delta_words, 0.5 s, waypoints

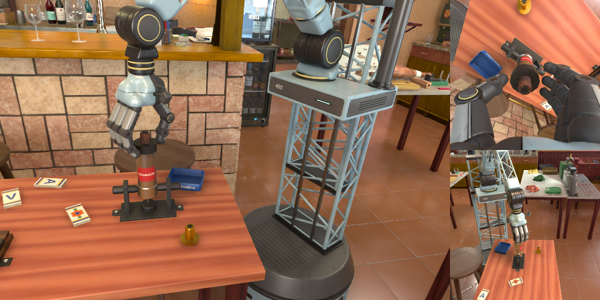R -184 353 758, 0 100 0, -72 0 -70, 69, tips 0 -47 176, 30 44 178, 0 45 178, -30 45 178. Camera 570, 3 43 90, 100 -6 0

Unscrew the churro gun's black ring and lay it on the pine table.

R right 0 cw 54 close 1t500500500i500500500m500500500r500501499
